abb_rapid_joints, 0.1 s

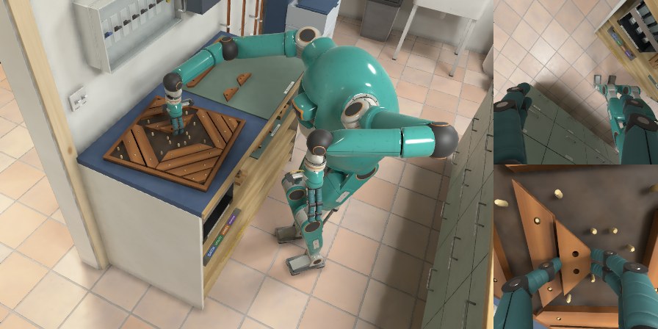R joints 90 43 -64 64 77 -88 -62, 619 -197 42, 1 -6 -100, -18 98 -6, 38, tips 0 -28 145, 12 28 146, -12 27 146. L joints 73 129 -52 130 -63 77 -65, 301 415 224, 0 -1 -100, 0 -100 1, 126, tips 0 75 145, 12 -74 147, -12 -74 147. Torso joints 433. Base. Camera 750 1151 1209, -23 -66 -71, -96 26 6
T_ROB_R: MoveAbsJ [89.7,43.2,-64.4,63.7,76.9,-88.2,-62.0], vmax, fine, tool0;
T_ROB_R: g_MoveTo 38.3;
T_ROB_R: Set_thumb [0.0,-27.9,145.0];
T_ROB_R: Set_index [11.5,27.6,146.4];
T_ROB_R: Set_middle [-11.5,27.5,146.3];
T_ROB_L: MoveAbsJ [72.8,129.3,-51.9,130.3,-62.5,77.4,-64.6], vmax, fine, tool0;
T_ROB_L: g_MoveTo 126.1;
T_ROB_L: Set_thumb [0.0,75.1,145.4];
T_ROB_L: Set_index [11.5,-74.0,146.6];
T_ROB_L: Set_middle [-11.5,-74.0,146.6];
Set_torso [432.9];
Set_base [0.0,0.0,0.0];

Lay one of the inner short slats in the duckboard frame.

T_ROB_R: MoveAbsJ [89.6,43.2,-64.4,63.6,77.0,-88.1,-62.1], vmax, fine, tool0;
T_ROB_R: g_MoveTo 23.5;
T_ROB_R: Set_thumb [0.0,-21.8,144.0];
T_ROB_R: Set_index [11.5,22.6,145.4];
T_ROB_R: Set_middle [-11.5,22.5,145.3];
Set_base [0.1,0.1,0.0];
